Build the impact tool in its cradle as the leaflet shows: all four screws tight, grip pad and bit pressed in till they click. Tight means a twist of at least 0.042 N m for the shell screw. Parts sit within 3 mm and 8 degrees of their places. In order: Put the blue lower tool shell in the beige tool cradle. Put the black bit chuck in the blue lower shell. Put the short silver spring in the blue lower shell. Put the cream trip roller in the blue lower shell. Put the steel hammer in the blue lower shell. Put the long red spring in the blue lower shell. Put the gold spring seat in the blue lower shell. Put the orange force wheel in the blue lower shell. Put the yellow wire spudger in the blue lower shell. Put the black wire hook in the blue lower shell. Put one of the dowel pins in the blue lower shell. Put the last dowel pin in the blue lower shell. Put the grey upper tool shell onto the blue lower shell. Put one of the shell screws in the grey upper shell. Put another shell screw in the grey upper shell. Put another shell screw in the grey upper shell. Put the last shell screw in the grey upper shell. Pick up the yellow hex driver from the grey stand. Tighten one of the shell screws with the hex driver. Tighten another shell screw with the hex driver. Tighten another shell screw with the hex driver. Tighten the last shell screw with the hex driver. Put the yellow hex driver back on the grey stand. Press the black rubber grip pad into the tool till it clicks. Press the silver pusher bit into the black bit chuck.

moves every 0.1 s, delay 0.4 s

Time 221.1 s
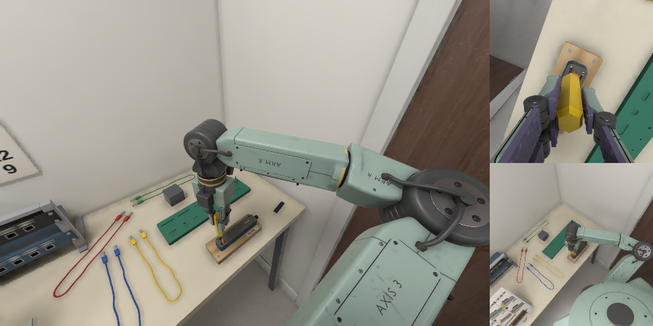C535 R484604329500600500414500551020e565550292

hold
Re501504502
R500501500500500500500
hold
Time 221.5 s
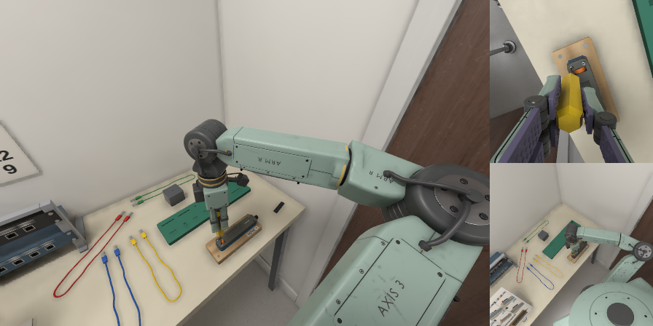C535 R484604330500600500484500599020e565549291

hold
R500497500500498500500
R500493500500497500500
R500494500500495500500
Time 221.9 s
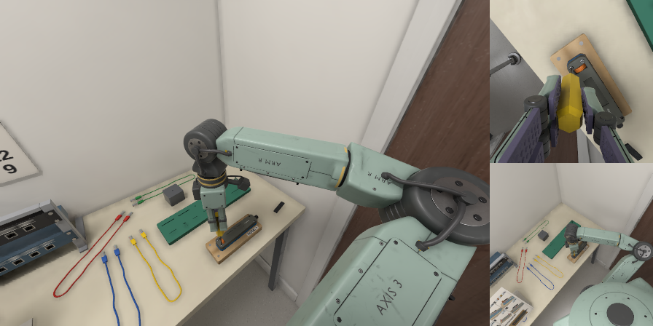C535 R484604329500600500489500599020e565549291

R500497500500490500500
R500500500500473500500
R500500501500455500500
R499500501500445500500
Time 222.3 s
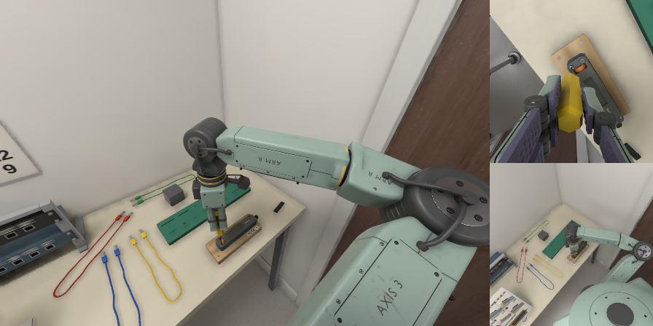C535 R484602329500600500487500599020e565549291

R499500500500444500500e500516509
R500501500500443500500e500508504
R500500499500443500500e500500500
R500500499500442500500e500498499
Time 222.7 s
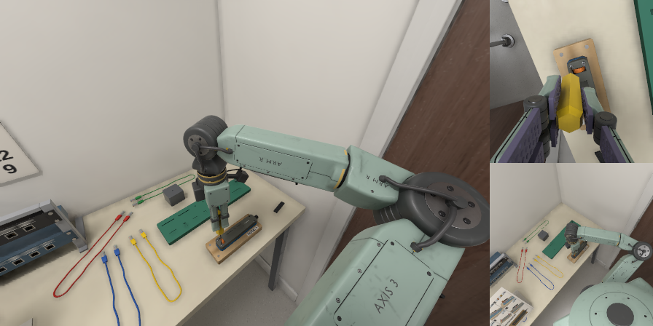C535 R484602330500600500443500582020e566557295

R500500500500443500500e500502501
R500500500500442500500e499499500
R500500500500443500500e499499500
R500500500500443500500e500498499
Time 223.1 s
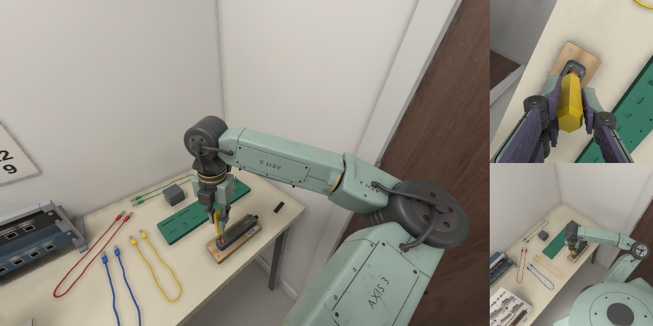C535 R484602329500600500403500524020e566559296

R500501500500443500500e500499499
R500500500500443500500e500502501
R500500499500443500500e501499499
R500500500500442500500e500500500
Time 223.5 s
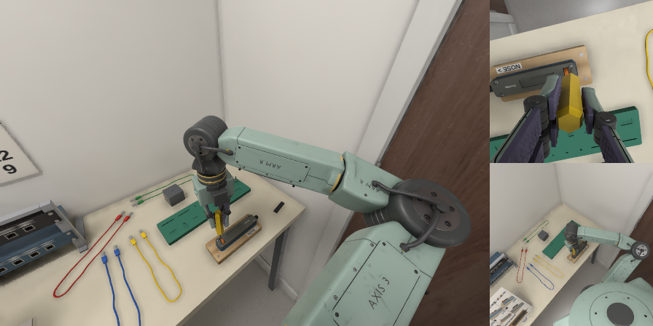C535 R484602329500600500417500445020e566558296

R501500500500444500500e500499499
R501500500500443500500e500499499
R500500500500443500500e500501501
R500500500500443500500e500499500
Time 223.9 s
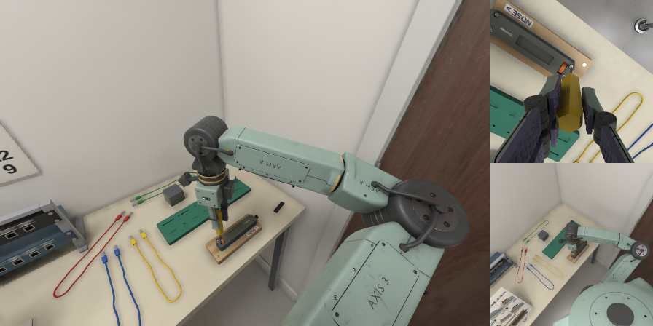C535 R484602329500600500485500401020e566558296

R500500500500442500500e500500500
R500500500500444500500e500499499
R500500500500444500500e500505502
R500500500500444500500e500503502
